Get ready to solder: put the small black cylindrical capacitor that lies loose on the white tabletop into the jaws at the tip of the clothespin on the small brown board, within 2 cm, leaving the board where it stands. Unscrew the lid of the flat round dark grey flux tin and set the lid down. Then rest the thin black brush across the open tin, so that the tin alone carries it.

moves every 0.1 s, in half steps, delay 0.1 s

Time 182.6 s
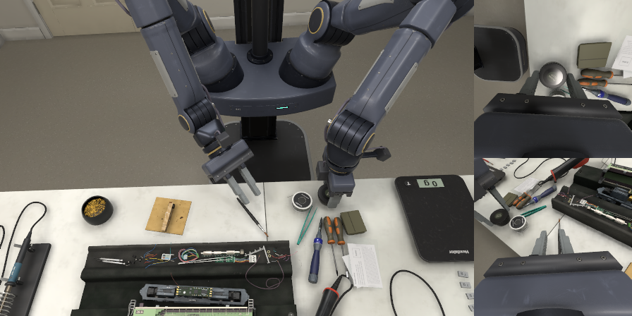C554 R500677340550558436420501439024e448573408 L548686348500600500507499400056e593588399

R500540486498506500500e531528463 L500488502500476500500
R503526493e516518475 L500468502500494500500
Re506506489 L502454502
L525458502
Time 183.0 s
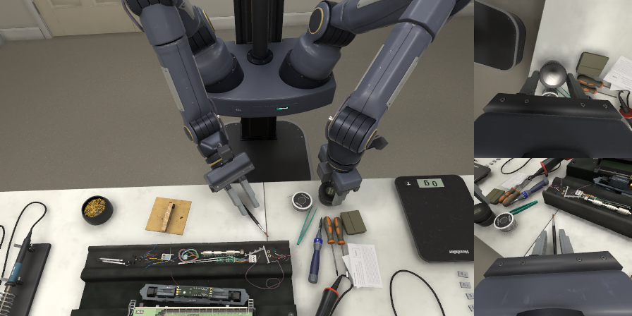C554 R499684337547557433418500443024e456577401 L549682348500600500525500403056e592585401

L555470501
L577486502
L587498500
L571518501
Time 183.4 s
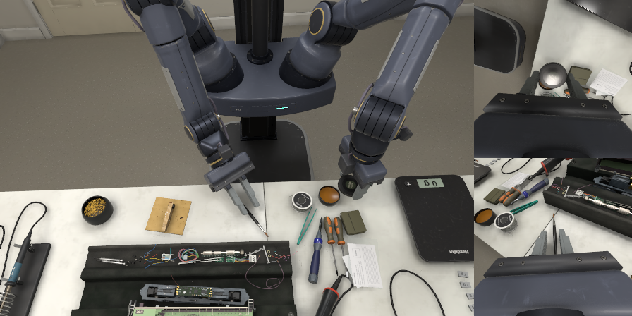C554 R500684338547557433418500443024e456577401 L562677348500600500525500403056e597582407

L549534502
L523538503
L508534501
L500520502
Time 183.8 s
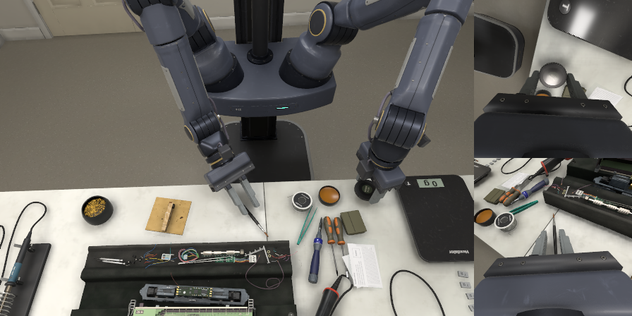C554 R500684338547558433418500443024e456577401 L571684348500600500525500403056e601584408

hold
L498500502
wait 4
R498500500
hold
hold
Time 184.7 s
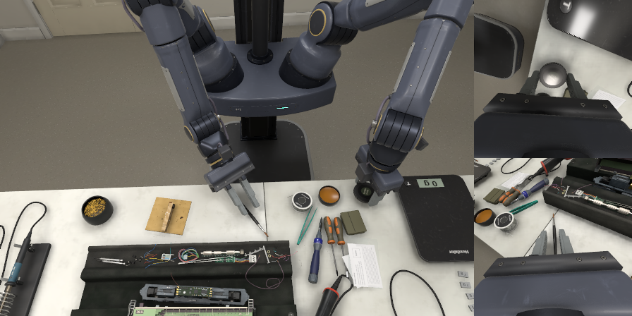C554 R499684337547558433418500443024e456577401 L571686348500600500525500403056e602585407

R503506493 L500508502500500500506
R504514487 L500516502
R502516489 L500518500
R501514496 L500512502
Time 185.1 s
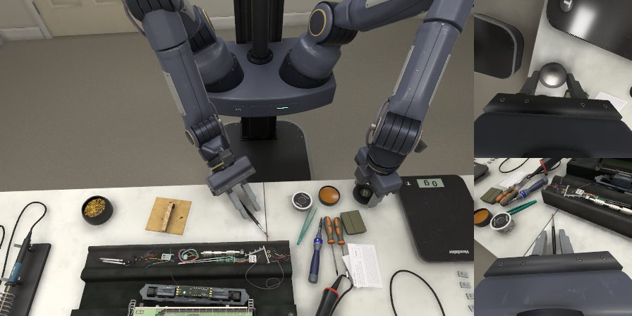C554 R500687335547558433418500443024e457580399 L571689348500600500525500403056e602587406

hold
L498500502
hold
R500500502500502500496 L500500500500500500513
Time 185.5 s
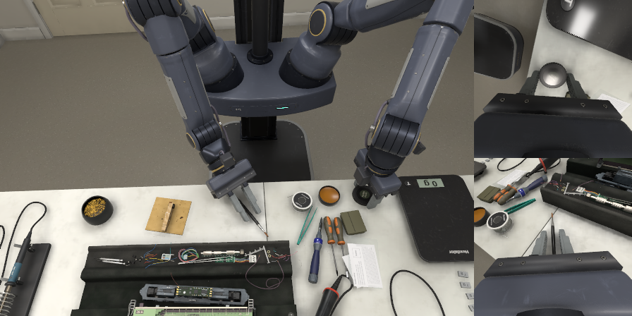C554 R500688335547557433418500443024e457581398 L571689348500600500525500403056e602587406

hold
hold
R498498502 L498498502
R498498502500500500496
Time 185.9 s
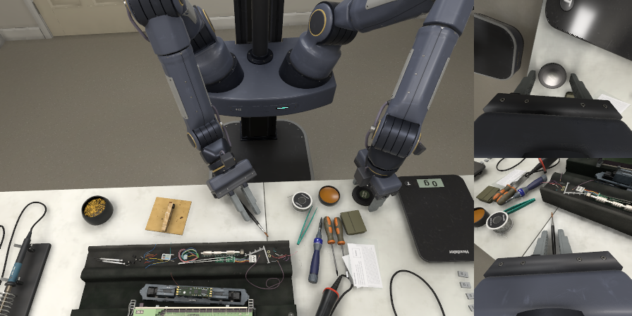C554 R500688335546558432417500444020e458581398 L571690348500600500525500403069e602587405

hold
R500498502500498500496
hold
R498498500498500500497
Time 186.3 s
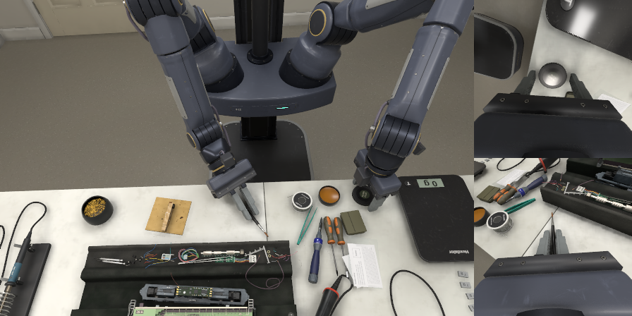C554 R500688335546558433418500443012e458581398 L571690348500600500525500403069e602587405

hold
R500500502500500500497
hold
hold
